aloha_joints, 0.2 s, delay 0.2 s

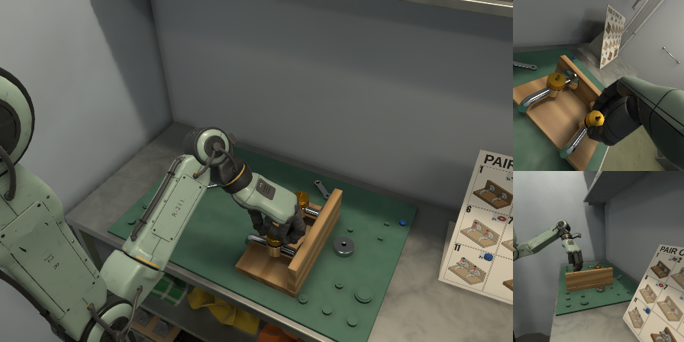R joints -6 -1 121 -36 -103 58, 492 -67 119, 1 0 -100, 42 -91 1, 33, tips 20 29 149, 31 81 150, 8 83 150, -13 52 67. Torso joints 755. Base. Camera 7 -443 841, 56 49 -66, 64 -77 -3
[-0.108, -0.024, 2.113, -0.629, -1.797, 1.012, 0.29, 0.020, 0.029, 0.149, 0.031, 0.081, 0.150, 0.008, 0.083, 0.150, -0.013, 0.052, 0.067, 0.755, 0.000, 0.000, 0.000]

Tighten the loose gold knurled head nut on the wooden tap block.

[-0.130, 0.009, 2.074, -0.675, -1.862, 1.100, 0.33, 0.020, 0.027, 0.149, 0.031, 0.084, 0.150, 0.008, 0.084, 0.150, -0.013, 0.051, 0.068, 0.755, 0.000, 0.000, 0.000]
